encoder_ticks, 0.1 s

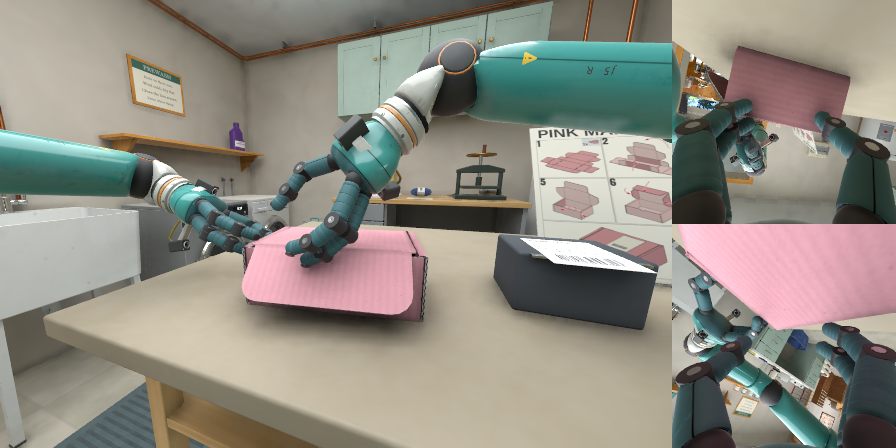R joints 84 55 -53 108 -82 53 28, 488 25 109, 7 75 -66, -78 -37 -50, 75, tips 0 -45 145, 12 50 147, -12 44 146. L joints 85 48 -60 54 -36 83 9, 569 84 70, -28 -87 -41, 96 -22 -19, 68, tips 0 43 146, 12 -42 147, -12 -41 147. Torso joints 428. Base. Head -4 10. Camera 194 -7 160, 98 -7 -18, -7 -100 0
3008,2676,1440,3275,1112,2654,2368,75,0,-45,145,12,50,147,-12,44,146,3016,2590,1370,2660,1642,2997,2154,68,0,43,146,12,-42,147,-12,-41,147,428,0,0,2048,2000,2165

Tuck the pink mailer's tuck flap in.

3013,2677,1443,3269,1114,2658,2360,70,0,-45,145,12,40,147,-12,45,146,3010,2591,1366,2668,1627,2988,2138,70,0,43,146,12,-42,147,-12,-46,148,428,0,0,2048,2001,2165
